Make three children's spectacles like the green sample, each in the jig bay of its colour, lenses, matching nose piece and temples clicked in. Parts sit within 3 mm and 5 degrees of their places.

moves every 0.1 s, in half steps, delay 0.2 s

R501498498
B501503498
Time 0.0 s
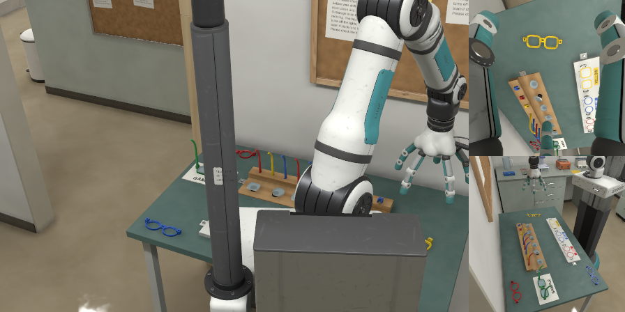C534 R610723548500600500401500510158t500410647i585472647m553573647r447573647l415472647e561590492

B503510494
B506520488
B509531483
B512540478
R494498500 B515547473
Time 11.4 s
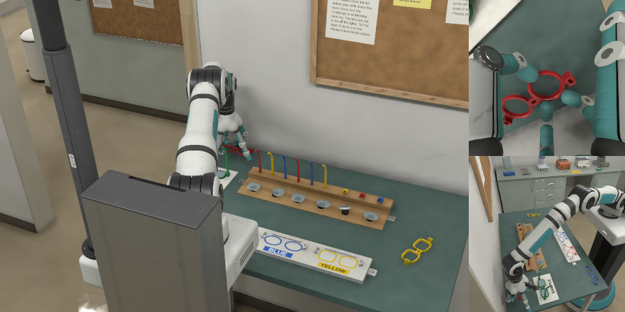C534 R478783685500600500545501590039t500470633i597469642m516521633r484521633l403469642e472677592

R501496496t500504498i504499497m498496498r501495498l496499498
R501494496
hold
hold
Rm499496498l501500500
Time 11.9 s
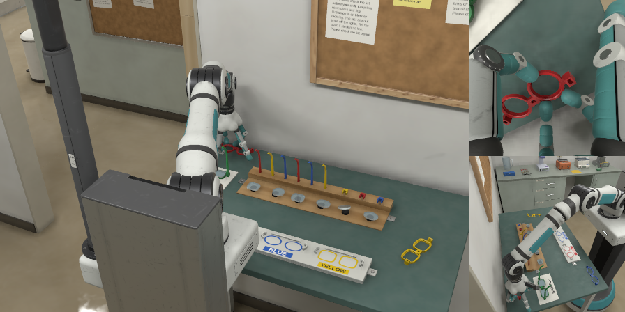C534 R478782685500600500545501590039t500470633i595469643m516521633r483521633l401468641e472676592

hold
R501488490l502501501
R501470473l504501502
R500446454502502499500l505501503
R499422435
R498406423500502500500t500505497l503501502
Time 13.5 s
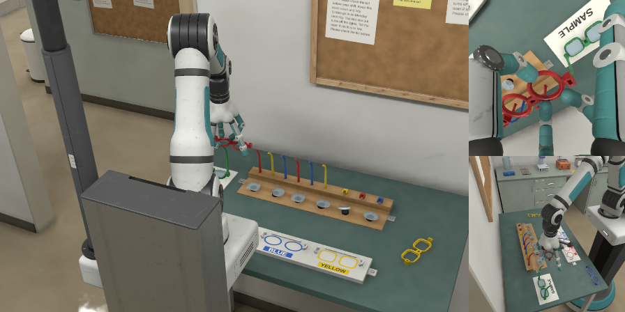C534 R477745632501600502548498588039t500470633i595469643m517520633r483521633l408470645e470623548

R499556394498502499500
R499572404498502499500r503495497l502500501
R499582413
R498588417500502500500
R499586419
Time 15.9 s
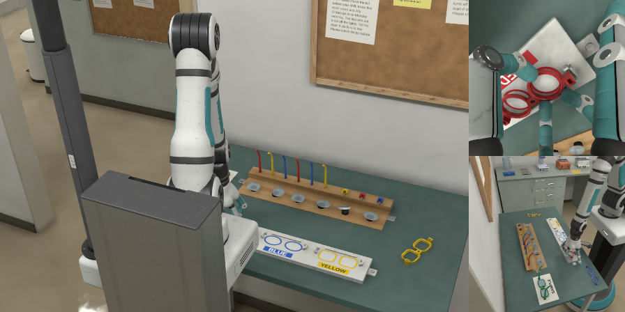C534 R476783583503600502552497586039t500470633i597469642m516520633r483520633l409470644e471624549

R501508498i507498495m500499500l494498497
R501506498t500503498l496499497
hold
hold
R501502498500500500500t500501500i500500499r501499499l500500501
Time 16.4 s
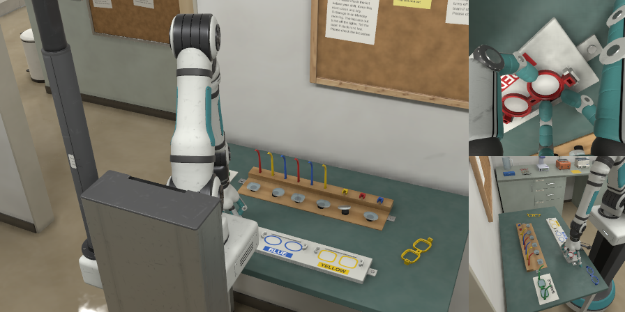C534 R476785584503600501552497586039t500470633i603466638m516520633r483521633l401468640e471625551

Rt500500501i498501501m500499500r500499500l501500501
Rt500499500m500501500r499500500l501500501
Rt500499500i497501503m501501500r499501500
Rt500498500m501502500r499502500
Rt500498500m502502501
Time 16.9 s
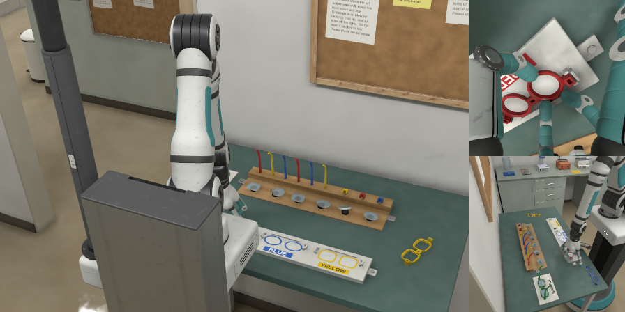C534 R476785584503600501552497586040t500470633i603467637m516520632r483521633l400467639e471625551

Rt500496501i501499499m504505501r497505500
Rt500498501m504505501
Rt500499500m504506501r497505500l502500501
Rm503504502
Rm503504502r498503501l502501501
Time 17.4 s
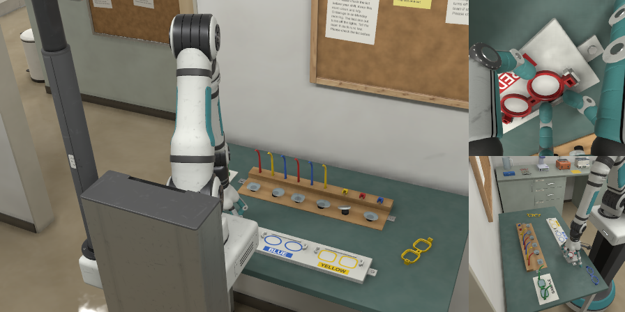C534 R476785583503600501551497586048t500466634i602466638m518524632r480525633l400467639e471625551

hold
R501500498m502503502r499501501
Rr499500501
Rl502500501
R501484498r500499501
R501456498m501501502
R501438496i503499497l495498497
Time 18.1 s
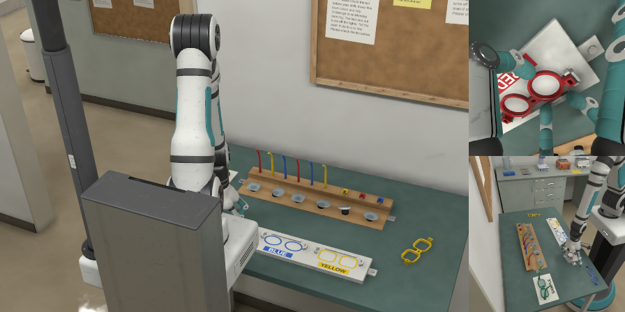C534 R476784583503600501551497586052t500466633i603466637m520526633r479527633l401468639e471625551

R501438496t500501500i506498495m499499500r501500500l492497494
R501454498i508498494m498499499r502500500l490497493
Ri507498495l491498493
R502496499l494498495
Ri502499498l496499496
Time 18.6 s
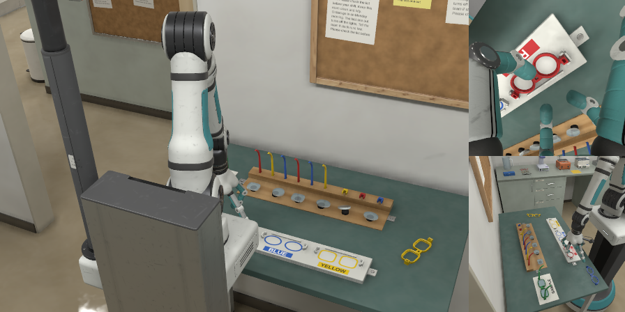C534 R476771583503600502552497586050t500467633i611464631m520527634r480526634l392465633e469618535

Rl497499498
Ri501500499 B496498499
B486493498
B475488497
R500496492 B472487496
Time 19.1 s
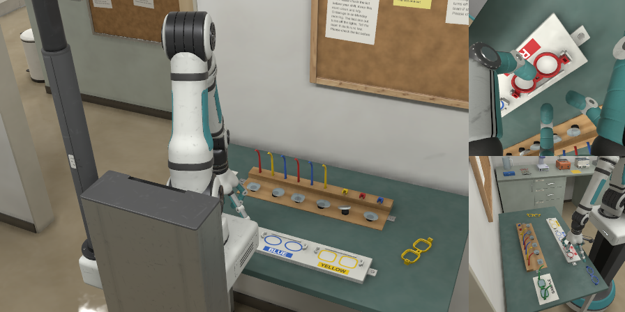C534 R477771581503600501552498586050t500467633i612464630m519526633r481526634l387463629e469618532

B479491497
hold
hold
hold
hold
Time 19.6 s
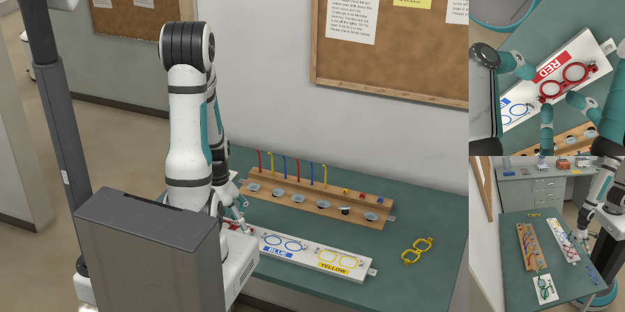C534 R477771570503600502552497585050t500467633i613464629m519526633r481526634l387463629e469618523

hold
hold
hold
hold
R482502504t500501500
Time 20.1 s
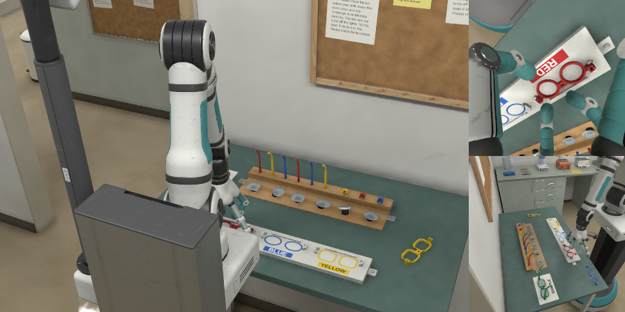C534 R477771571503600501552497585050t500467633i613464629m519526633r481526634l387463629e470618523

R458506509t500502499i498501502m499498499r501498499l502501501
R430512521499498502500t500501499i501500500m499499499r501499499l500500499
R410516527t500501500i500500501l500500499
R401520529499498504500t500502499i496501503m499499499r501499499l502501502
R399520529499496504500t500499501i500499500l499500500
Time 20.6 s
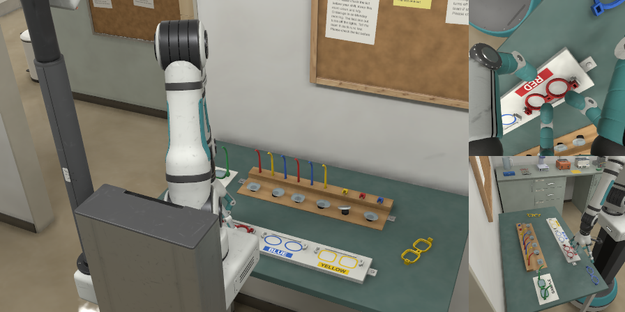C534 R462774576503600501552498586047t500469633i613464629m518525633r482525633l388464629e464620529

R403522528t500501500i499500501m499498499r501498499l500500501
R411522524499498504500t500499500i502499498m500500501r500501500l498499499
R438522516i501500499r500501501
R469520508501500504500
R489512501i503499497
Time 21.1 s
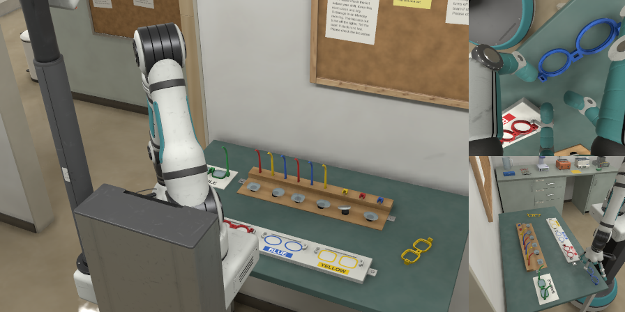C534 R439779582502600500550500587045t500469633i610464631m518524632r482525632l387463629e453625538

Rt500501500i503499497
hold
hold
R501516498
R501532498
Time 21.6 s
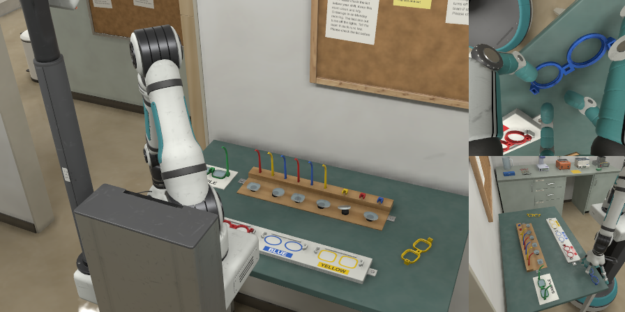C534 R436782583500600500550500587046t500469632i611464631m518525633r482525633l389464631e451627541

R501532498
R501522498
R501510496
hold
hold
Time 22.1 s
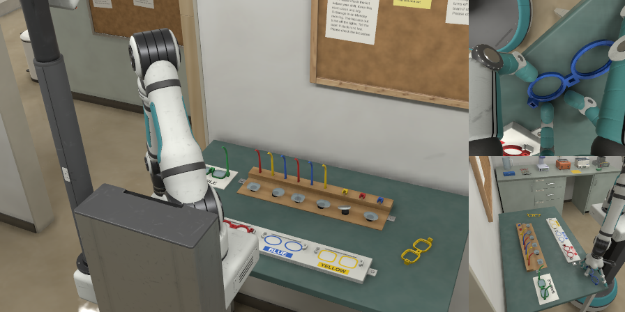C534 R436789583500600500550500587046t500469632i611464631m518525633r482525633l389464631e449632546

Ri502500498m499498499r501498499
Rt500503500m497496499r503495499
Rm497496500
Ri502499498m497496500r503496500
Rt500503500m497496500r503496500
Rt500505500m497496500r503496500
Rt500501500m500500499r500499500
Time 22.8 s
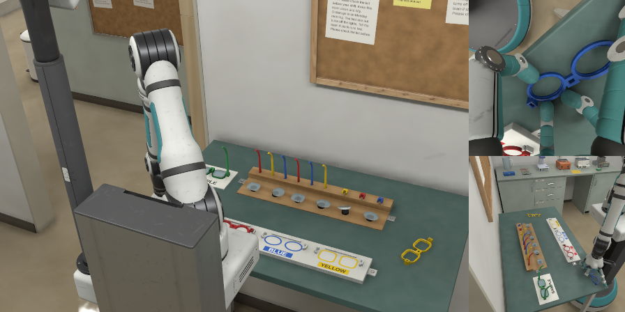C534 R436789583500600500550500587037t500472632i611464631m515521633r485521632l389464631e449632546

Rt500503498i500500499m499498498r501498498l500500499
R501498498t500504497i497501502m498497497r502497497l503501502
R501486498i495501504l504501504
R501474498t500504498i496501503m497496498r503496498l504501503
R502470499i497501502l503501502
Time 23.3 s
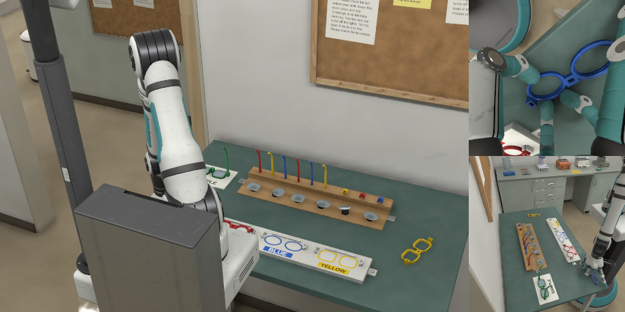C534 R436789583500600500550500587035t500473633i609465633m515520633r485520633l391465633e449632546

R503472497i498501501l504502503
R501484498t500505497i499500500l506502504
R501494498i501500499l506502504
Rr502496497l507502504
Ri503499498l506502504
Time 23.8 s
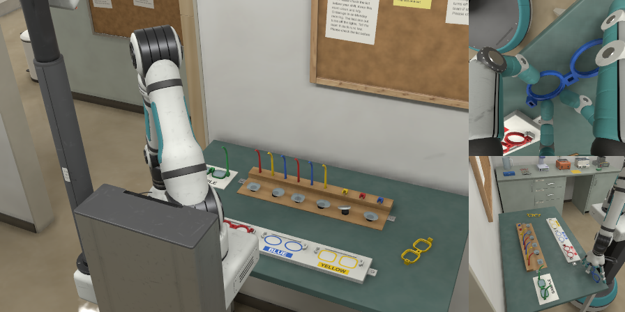C534 R436782583500600500550500587035t500473633i597468642m514520633r486520633l399467639e451628541

R505498497l506502503
R525492490
R552486483
R585482477500498500500l503501501
R610482469500496500500
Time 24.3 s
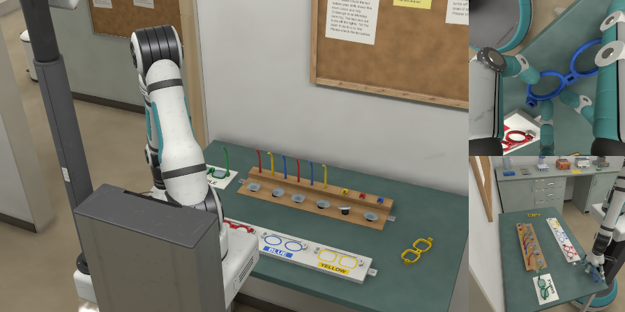C534 R438782582500600500550500587035t500473633i597468642m514520633r486520633l408470644e452627540

R619486466499496502500
R619490466
R621496466501498498500
R621498466501496498500
R621500464500496500500
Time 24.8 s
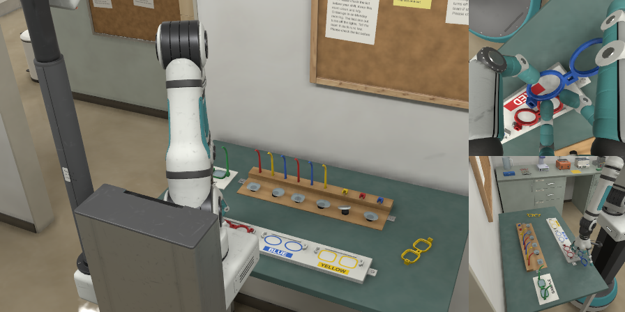C534 R470778574498600500548501588035t500473633i597468642m514520633r486520633l410471645e470622533

R621500464
R621500466501498498500
R621500466501496498500
R621500466499496498500
R612502468
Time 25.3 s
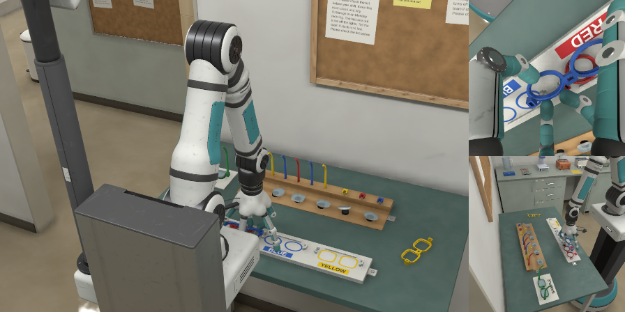C534 R503778565497600501545501589035t500473633i597468642m514520633r485520633l410471645e487623528

R581510476499498498500
R547516486
R522512494
hold
hold
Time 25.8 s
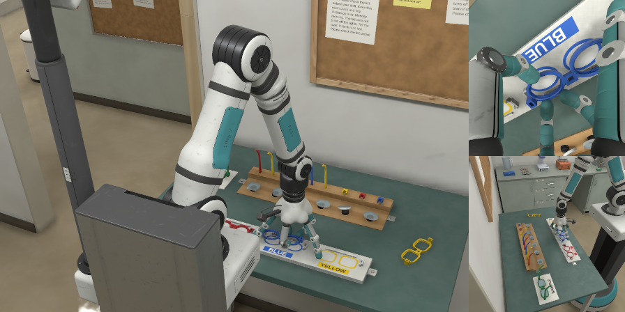C534 R525780559497600500543501590035t500473633i597468642m514520633r485520633l410471645e497626528

hold
hold
R501504498503500505500
R500508500504500507500t500504498i503499498m498497498r503497498l499499500
R500508500i504499497m499497498r502498498l497499499
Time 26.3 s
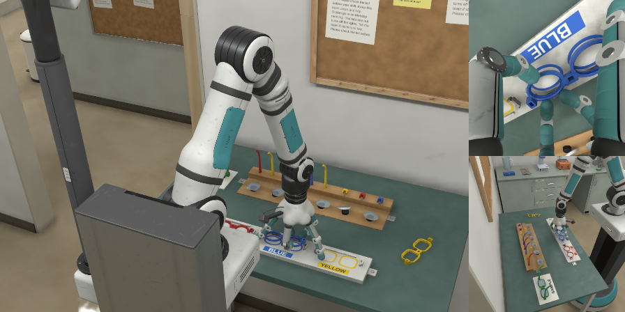C534 R526781559498600500543501590035t500473633i597468642m514520633r485520633l410471645e497626528

R501508498t500503498i505499496l495499498
R499510496i505499496r502498499l495499497
R499512496l494499497
R499512498i506498495r501498499l495498497
R501512498l495499498
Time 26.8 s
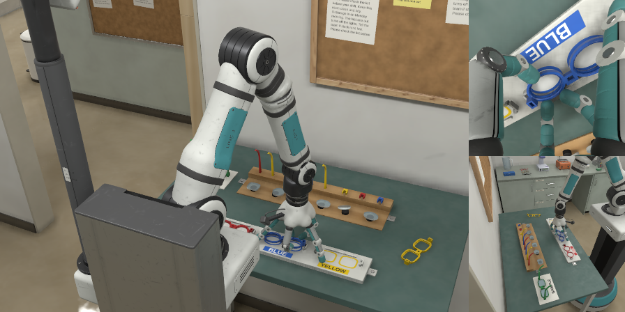C534 R526783559496600501543501590035t500473633i598468641m515520633r486520632l407470643e500627529

R501510496i507498495m498498499l496499498
hold
Rm499499499
Ri503499497
Rt500503499i501499499l500501500
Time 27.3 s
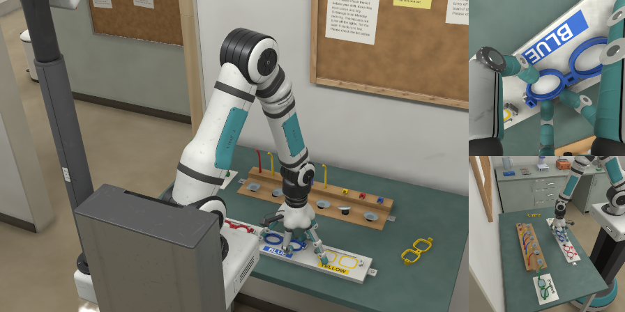C534 R526784559497600500543501590035t500472633i603467638m515519633r486520632l399467639e500628530

Rt500501500i499500500m500499500r500499500l501500500
Rt500499500m500500501r500501500l501500500
Rm501501500r499501500
Rt500498500l501501501
Rt500498500i504499497m501502500r499502500l501501501
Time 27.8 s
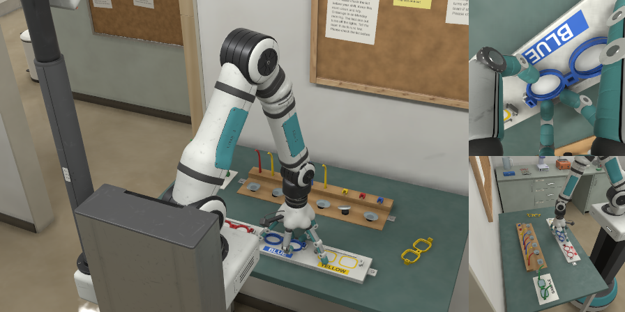C534 R526784559497600500543501590035t500472633i601467639m515520633r486520633l399467638e500628530

Rt500496500m502503500r498503500
Rm502503500r498503500
Rt500498500
Rl501501502
Rr499501500
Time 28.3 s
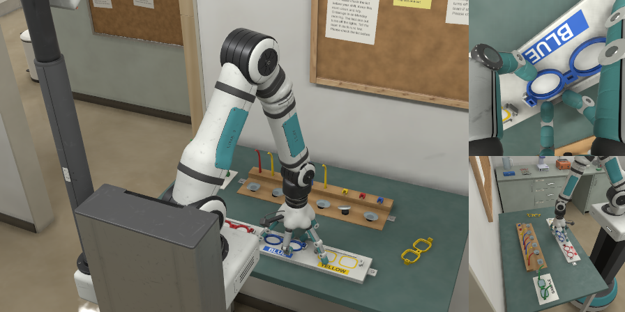C534 R526784559497600500543501590043t500468633i601468639m517523633r484523632l399467638e500628530

hold
Rl501501501
Rl499500500
hold
R501500496t500499501i505498496m502503501r498502501
R507484496503504505500t500498501r497503502l498500498
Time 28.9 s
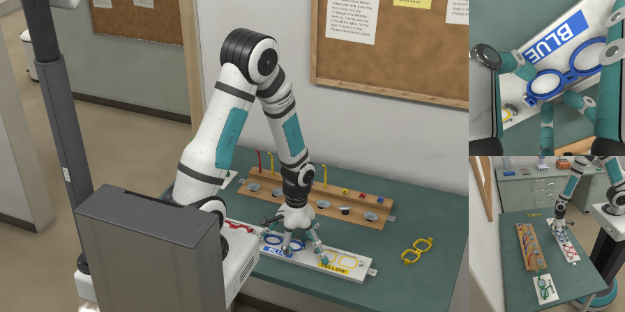C534 R526784559496600500543501590045t500468633i601467639m517523633r483524632l396466637e500628530

R519470497503512505500t500499501i509497492m502503502l489497491
R555466496499536502500m501502501l491498492
R590470495498558501500i507498494l492497493
R609476496498566499500l494498494
R611482495496568499500i506498495l495498496
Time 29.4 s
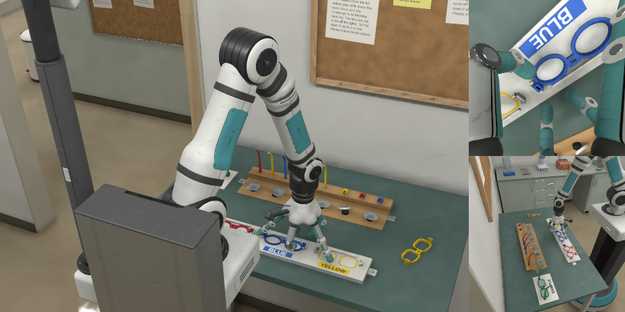C534 R532779559495600501555502584051t500466634i606466636m519526634r480527634l392465634e500627527

R611488495496568499500
R611494495497568497500i503499497l497499497
R611498495497566497500i502499498
R611498497497566497500
R611498497497568497500
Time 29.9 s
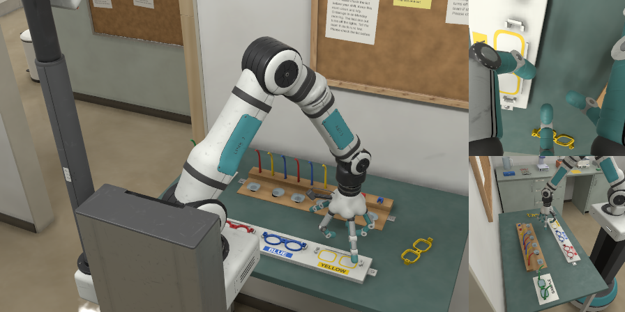C534 R566775558496600501596503526051t500467634i612464630m520527634r480527634l388464630e515634524

R609500494499568498500
R609506494499568498500
R609512496499568498500
R602516496499564496500
R592520496499558496500
